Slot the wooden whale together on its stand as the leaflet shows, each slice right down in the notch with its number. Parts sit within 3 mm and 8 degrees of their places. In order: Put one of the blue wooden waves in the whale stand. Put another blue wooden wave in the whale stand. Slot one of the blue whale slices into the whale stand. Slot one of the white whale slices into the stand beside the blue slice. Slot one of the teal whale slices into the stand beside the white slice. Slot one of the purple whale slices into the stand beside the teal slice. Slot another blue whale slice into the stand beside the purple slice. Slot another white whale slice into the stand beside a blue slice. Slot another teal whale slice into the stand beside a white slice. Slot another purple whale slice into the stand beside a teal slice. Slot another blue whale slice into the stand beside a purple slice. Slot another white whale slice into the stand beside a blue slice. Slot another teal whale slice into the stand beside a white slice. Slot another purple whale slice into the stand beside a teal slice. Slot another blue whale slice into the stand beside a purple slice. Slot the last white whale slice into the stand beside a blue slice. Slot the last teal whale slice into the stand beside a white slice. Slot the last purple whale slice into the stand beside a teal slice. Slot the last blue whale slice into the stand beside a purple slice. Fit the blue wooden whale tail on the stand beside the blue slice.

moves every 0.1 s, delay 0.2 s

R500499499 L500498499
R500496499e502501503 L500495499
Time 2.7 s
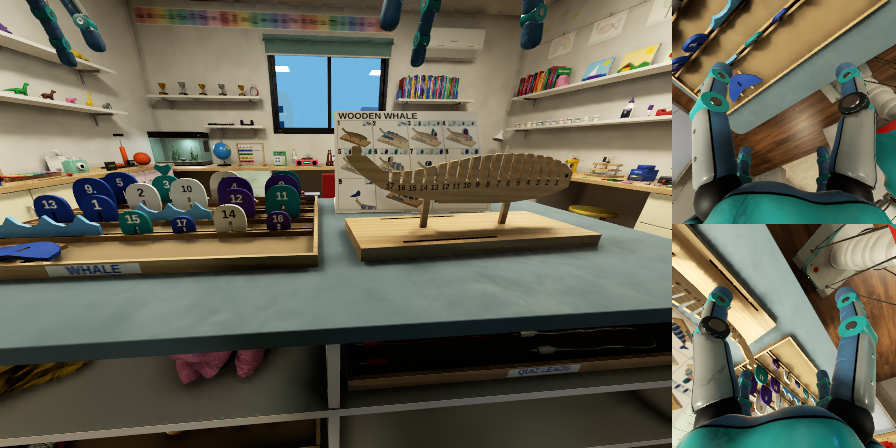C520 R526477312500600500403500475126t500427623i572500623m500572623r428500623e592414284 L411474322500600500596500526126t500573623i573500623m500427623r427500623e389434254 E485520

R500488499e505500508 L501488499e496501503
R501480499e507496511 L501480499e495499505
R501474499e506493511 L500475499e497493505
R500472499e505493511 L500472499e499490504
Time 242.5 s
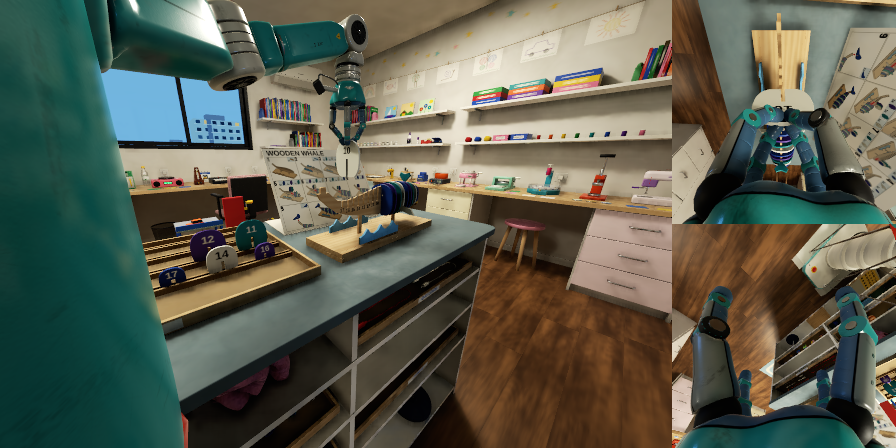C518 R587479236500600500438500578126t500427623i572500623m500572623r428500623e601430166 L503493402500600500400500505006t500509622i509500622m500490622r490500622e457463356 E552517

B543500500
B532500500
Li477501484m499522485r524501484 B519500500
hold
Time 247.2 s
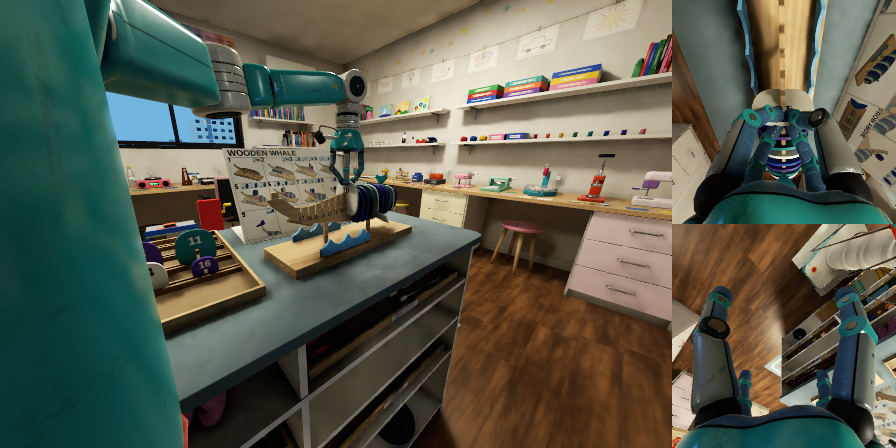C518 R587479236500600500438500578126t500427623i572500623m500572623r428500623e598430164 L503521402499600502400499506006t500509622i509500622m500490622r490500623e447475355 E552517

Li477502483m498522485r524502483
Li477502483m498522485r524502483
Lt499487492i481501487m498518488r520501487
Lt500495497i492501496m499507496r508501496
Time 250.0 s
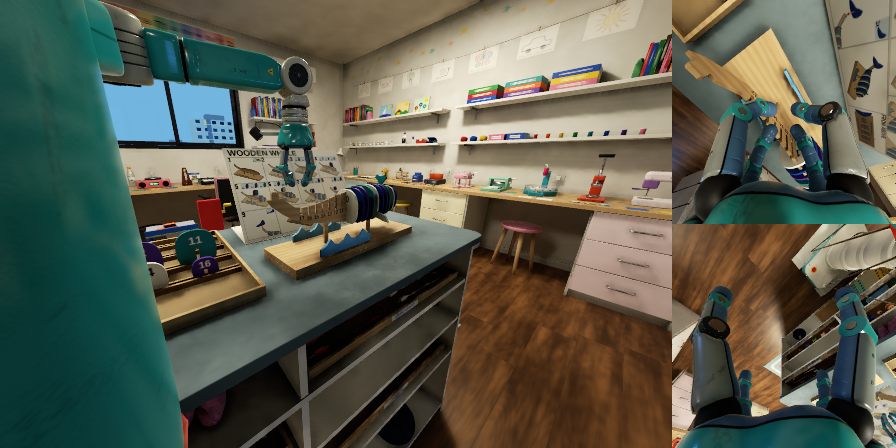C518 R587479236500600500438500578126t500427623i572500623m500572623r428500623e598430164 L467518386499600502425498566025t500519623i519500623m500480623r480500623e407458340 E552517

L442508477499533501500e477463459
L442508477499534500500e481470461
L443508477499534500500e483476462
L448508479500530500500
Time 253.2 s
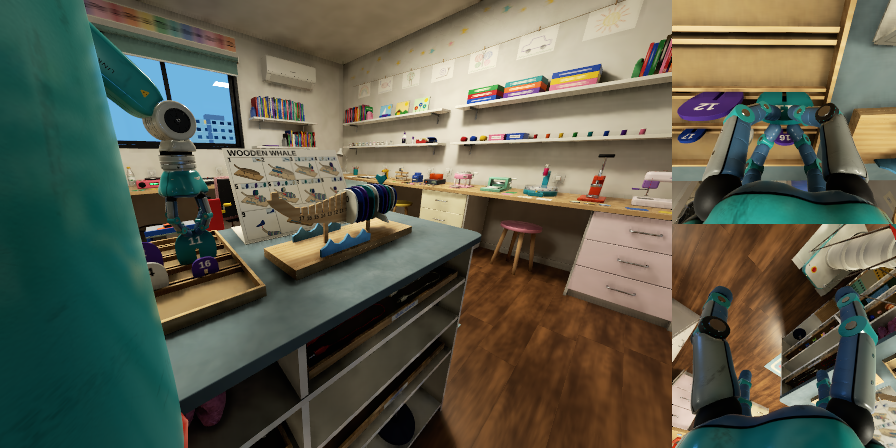C518 R587479236500600500438500578126t500427623i572500623m500572623r428500623e599430164 L419540365500600500510500600016t500515622i514500621m500486622r486500622e393439317 E552517

Lt500497501i504500502r502500502
Lt500495500m500504500r505500500
Lt500499500m500506500
Lr501500499
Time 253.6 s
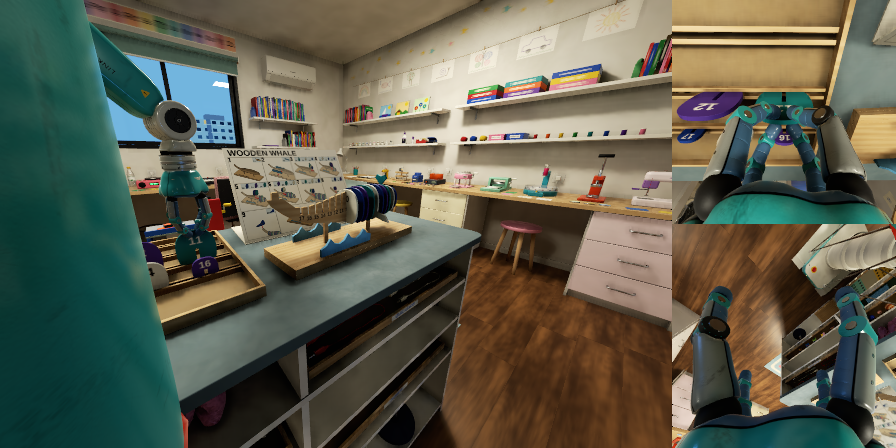C518 R587479236500600500438500578126t500427623i572500623m500572623r428500623e599430164 L419540365500600500510500600012t500513623i515500623m500487624r488500624e393439317 E552517

Lt500493496i490500496m500509495r510500494
Lt500485492i480500490m500517488r519500488
Lt500480488i475500485m500523482r525500483
Li479500487
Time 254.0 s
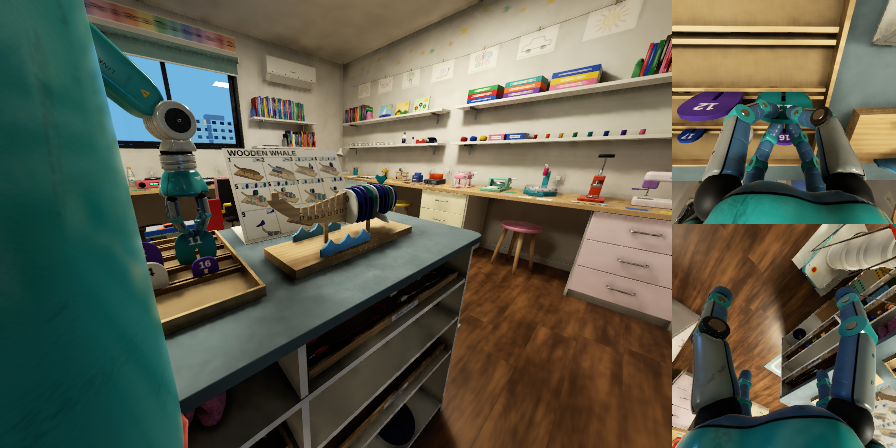C518 R587479236500600500438500578126t500427623i572500623m500572623r428500623e599430164 L419540365500600500510500600007t500512623i513500622m500491623r491500622e393439317 E552517

Lm500521484
Lt500483489
Lr523501485
L500497500
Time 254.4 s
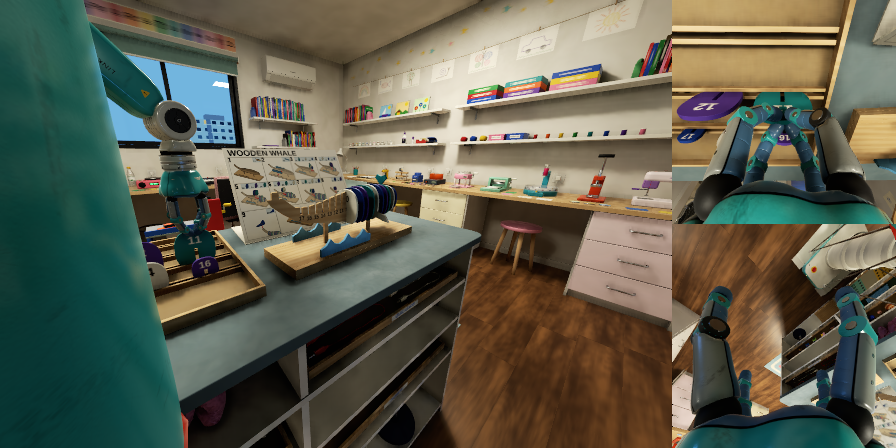C518 R587479236500600500438500578126t500427623i572500623m500572623r428500623e599430164 L419540365500600500510500600005t500510623i512500621m500492622r491500622e393439317 E552517

L500489500
L501478501
L509467503i480501488m500521485r522501485e496495489
L519461507500498500500i480501488r522501485e497498493
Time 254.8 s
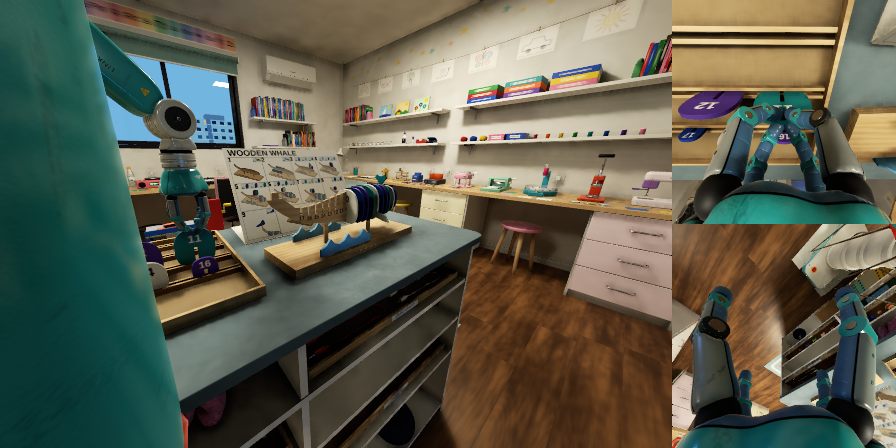C518 R587479236500600500438500578126t500427623i572500623m500572623r428500623e599430164 L419537365500600500510500600005t500511623i512500621m500492622r492500622e393438315 E552517

L532461513500487500500i480501488m499521485r522501485
L542464517499475500500t500482489i480501488m499521485r522502485
L546467518499469500500i480501487m499521485r522502484
L546468518500468500500i480502487m499521485r522502484
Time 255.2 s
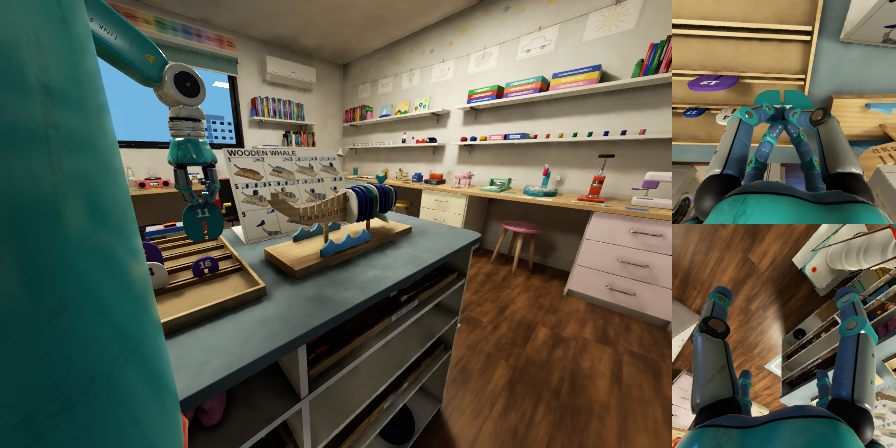C518 R587479236500600500438500578126t500427623i572500623m500572623r428500623e599430164 L429522370500600500497500600005t500510623i512500622m500492622r492500622e394438316 E552517

L547468518500468500500i480502487m499521485r522502484
L547468518500468500500i480502487m499521485r522502484
L548469519500467499500i480502487m499521485r522502485
L548472520500467499500i480502487m499521485r522502485
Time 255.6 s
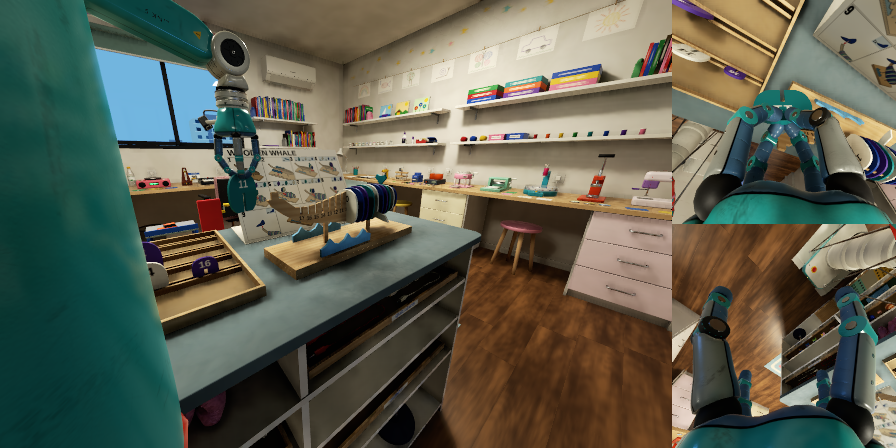C518 R587479236500600500438500578126t500427623i572500623m500572623r428500623e599430164 L450508378500600500451500587005t500510623i512500621m500492622r492500622e400446330 E552517

L551479521500467500500t500482488i480502487m499521485r522502485e543542543
L553488521500468500500i481502487m499521485r522502485e554534538
L556493521500468500500i480502487m499521485r522503485e560524530
L554498520500468500500i480502487m499521485r522503485e561513522
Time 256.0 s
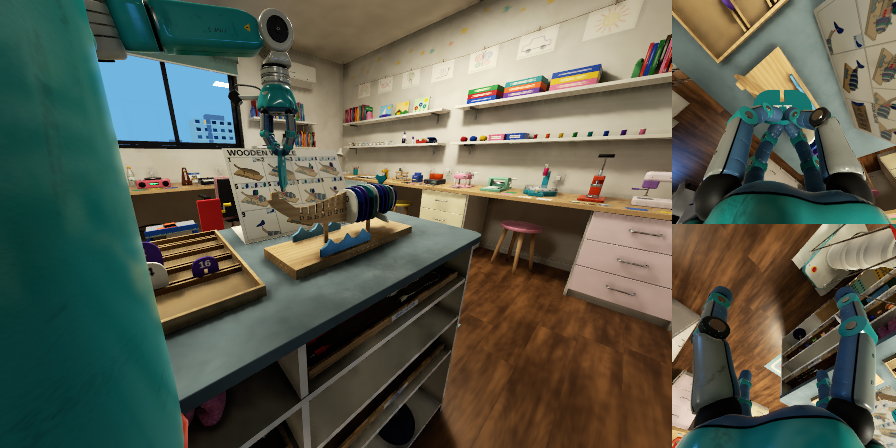C518 R587479236500600500438500578126t500427623i572500623m500572623r428500623e599430164 L471498387500600500416500555005t500510623i512500621m500492622r492500622e418463347 E552517

L548500518500471500500i481503487m499521485r522503485e554505513
L541502516501476500500i481503487m498521485r522503485
L527507511501485500500i481503487m498521485r522503485
L514511505i481503487m498521485r522503485
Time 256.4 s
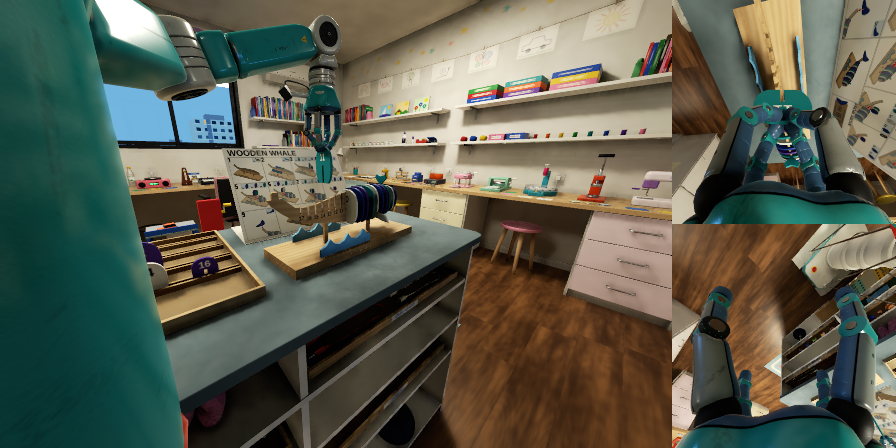C518 R587479236500600500438500578126t500427623i572500623m500572623r428500623e598430164 L493498396500600499401500513005t500510623i512500621m500492622r492500622e441467354 E552517

L504507502i481503487m498521485r522503485
L500501500501499499500i481503487m498521485r522503485
Li481503487m498521485r522503485
L499499499500500500500i481503488m498521486r522503485
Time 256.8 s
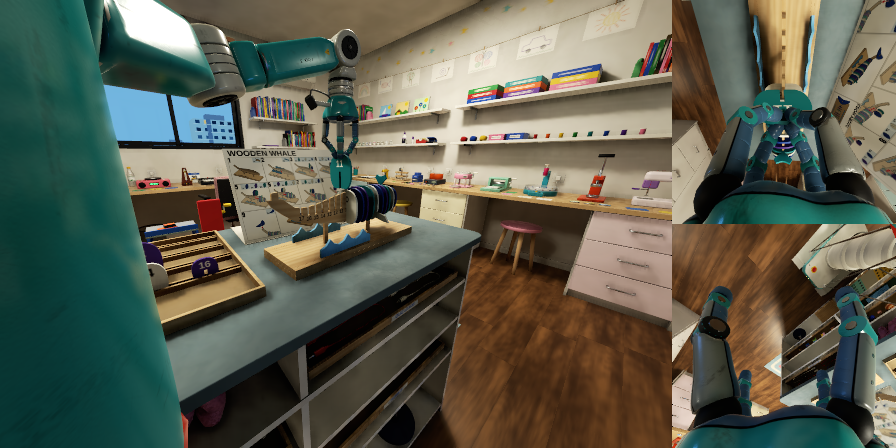C518 R587479236500600500438500578126t500427623i572500623m500572623r428500623e599430164 L499502398500600500400500504005t500510623i512500621m500492622r492500622e445469355 E552517

L499499500i481503488m498521486r522504485
Li481503488m498521486r522504485
Li481503488m498521486r522504485
L500502498502500502500t499482488i481503488m498521486r522504485
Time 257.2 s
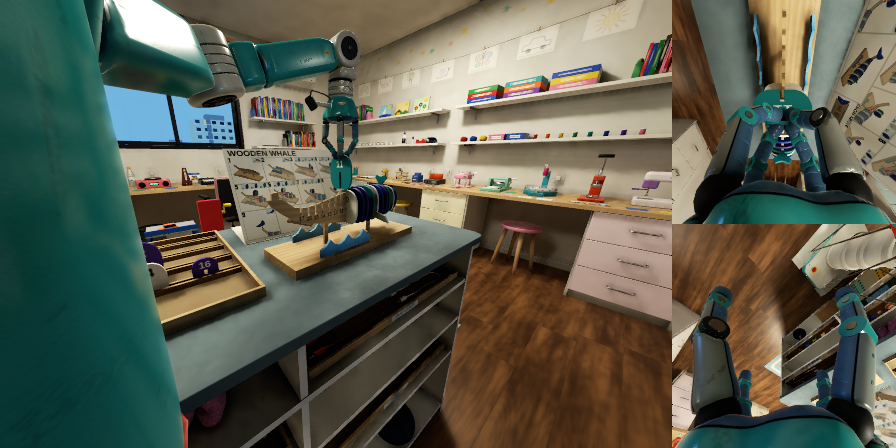C518 R587479236500600500438500578126t500427623i572500623m500572623r428500623e599430164 L499502398500600500400500504005t500510623i512500621m500492622r492500622e445469355 E552517

L500505498504500503500t499482488i481503488m498521486r522504485
L500509499t499482488i481504488m498520486r522504485
L499512499501500501500t499482488i481504488m498520486r522504485
L499516499t499482488i481504488m498520486r522504485
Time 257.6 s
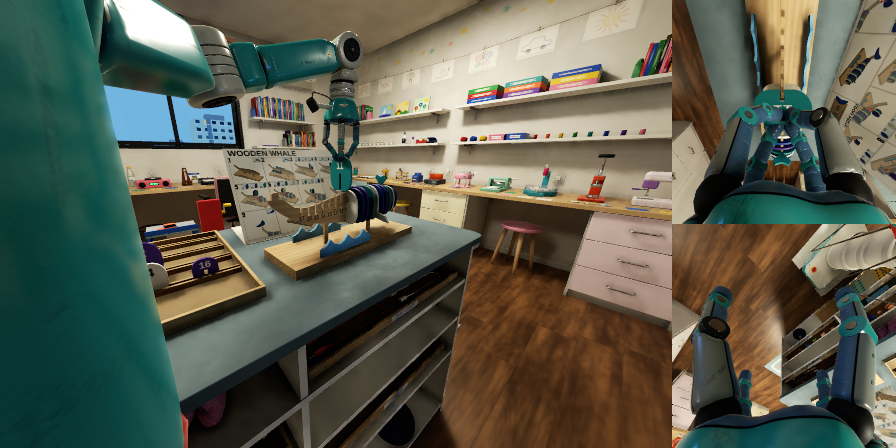C518 R587479236500600500438500578126t500427623i572500623m500572623r428500623e598430164 L499504398497600504400497504005t500510623i512500621m500492622r492500622e445470355 E552517

L499518499t499482488i481504488m498520486r522504485
L499516499t499482488i481504488m498520486r522504485
L499510500t499482488i481504488m498520486r522504485
L499504500t499481488i481504488m498520486r522504485
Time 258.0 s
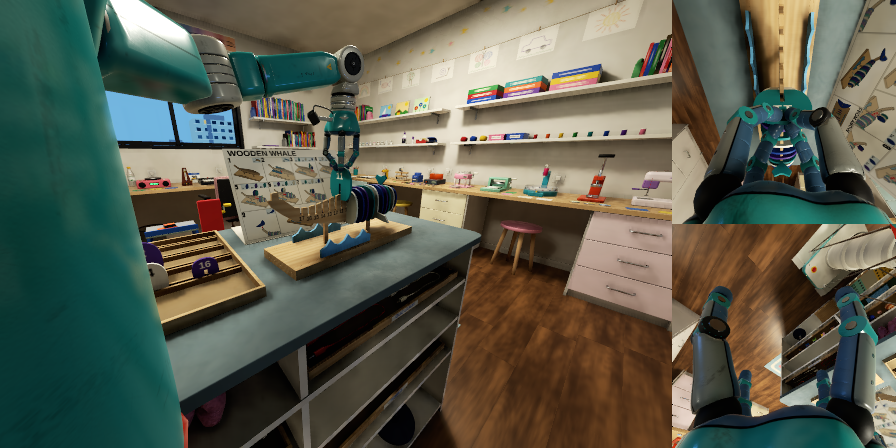C518 R587479236500600500438500578126t500427623i572500623m500572623r428500623e598430164 L499511398497600504400496504005t500510623i512500621m500492622r492500622e443473355 E552517

Lt499481488i481504488m498520486r522504485
Li481504488m498520486r522504485
L499499499t499481487i481504488m497520486r522504485
Lt499481487i481504488m497520486r522504485
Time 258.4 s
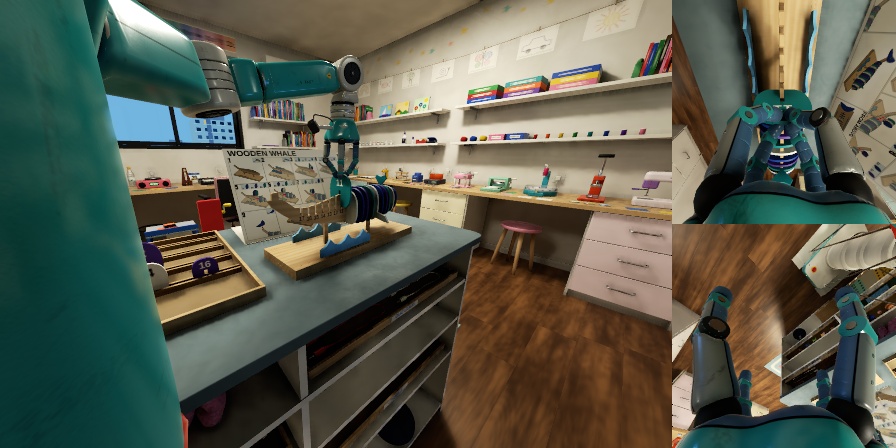C518 R587479236500600500438500578126t500427623i572500623m500572623r428500623e598430164 L499514398497600504400497504005t500510623i512500621m500492622r492500622e443473355 E552517

Lt499481487i481504488m497520486r522504485
Lt499481487i481504488m497520486r522504485
Lt499481487i481504488m497520486r522504485
Lt499481487i482504488m497520486r522505485
Lt499481487i482504488m497520486r522505485
Lt499481487i482504488m497520486r522505485
Lt499481487i482504488m497519486r522505485
Lt499481487i482504488m497519486r522505485
Li482505489m497519487r522505486
L499498499t499481487i482505489m497519487r522505485
Lt499481487i482505489m497519487r522505485
Lt499481487i482505489m497519487r522505485
Lt499481487i482505489m497519487r522505485
Lt499481487i482505489m497519487r522505485
Lt499481487i482505489m497519487r522505485
Lt499481487i482505489m497519487r522505485
L500499500t499481487i482505489m497519487r522505485
L501500501t499481487i482505489m497519487r522505485
L501502501t499481487i482505489m497519488r522505485
L500504500t499481487i482505489m497519488r522505485
